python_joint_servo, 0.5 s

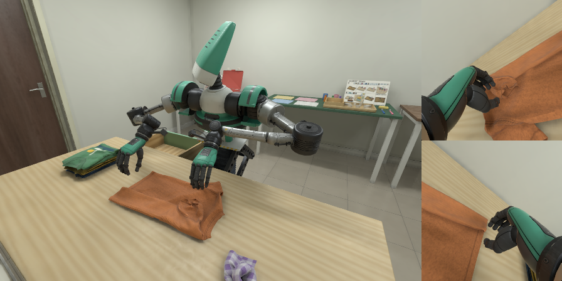R joints 69 53 -64 127 28 -81 68, 534 -133 864, 20 0 -98, 98 -1 20, 30, tips 15 24 124, 21 69 125, 4 69 125, -12 70 121, -28 72 109. L joints 82 61 -83 142 24 -91 90, 462 154 863, 24 4 -97, -96 -17 -24, 30, tips 15 -25 124, 21 -69 125, 4 -69 125, -13 -70 121, -27 -72 110. Torso joints 173. Base. Camera 949 519 1286, -78 -50 -38, -53 84 -1
right.servo_j([1.206, 0.918, -1.119, 2.209, 0.492, -1.415, 1.185])
right.gripper.move(0.030)
right.move_thumb(0.015, 0.024, 0.124)
right.move_index(0.021, 0.069, 0.125)
right.move_middle(0.004, 0.069, 0.125)
right.move_ring(-0.012, 0.070, 0.121)
right.move_little(-0.028, 0.072, 0.109)
left.servo_j([1.436, 1.062, -1.453, 2.480, 0.424, -1.587, 1.564])
left.gripper.move(0.030)
left.move_thumb(0.015, -0.025, 0.124)
left.move_index(0.021, -0.069, 0.125)
left.move_middle(0.004, -0.069, 0.125)
left.move_ring(-0.013, -0.070, 0.121)
left.move_little(-0.027, -0.072, 0.110)
torso.move(0.173)
base.move(0.000, 0.000, 0.000)

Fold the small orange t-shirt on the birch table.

right.servo_j([1.205, 0.920, -1.119, 2.216, 0.490, -1.417, 1.188])
right.move_index(0.021, 0.070, 0.125)
right.move_little(-0.027, 0.072, 0.109)
left.servo_j([1.435, 1.064, -1.454, 2.486, 0.421, -1.590, 1.566])
left.move_index(0.021, -0.070, 0.125)
left.move_middle(0.004, -0.070, 0.125)
left.move_ring(-0.013, -0.069, 0.121)
base.move(-0.048, 0.000, 0.000)
